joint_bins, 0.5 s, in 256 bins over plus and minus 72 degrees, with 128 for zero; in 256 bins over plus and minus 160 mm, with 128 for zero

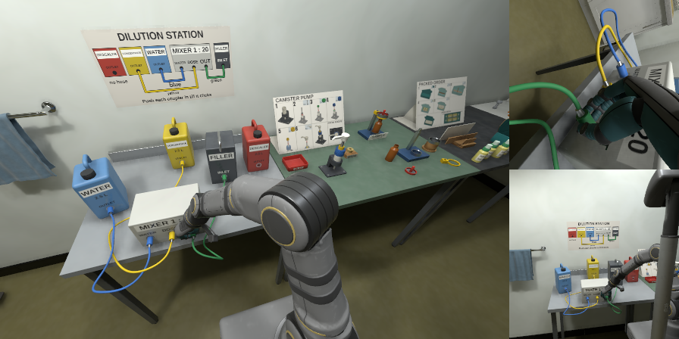R joints -10 19 20 116 28 19 -93, 435 239 49, 35 -18 -92, 5 98 -17, 12, tips 14 26 104, 20 50 106, 6 51 105. Torso joints 497. Base. Camera 20 136 658, 73 -21 -65, -27 -96 0

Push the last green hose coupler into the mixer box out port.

200 166 190 139 185 118 42 0 128 128 128 128 128 128 128 128 128 128 128 128 128
